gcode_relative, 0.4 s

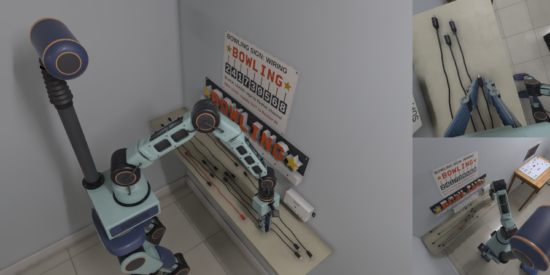R 463 -348 23, 0 -17 -98, -100 2 0, 19. Base. Camera -145 -784 1205, 41 60 -68, 83 -56 1

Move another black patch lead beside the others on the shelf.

G91 G1 X0.0 Y0.0 Z0.0 A0.0 B0.0 C0.0 S0.1
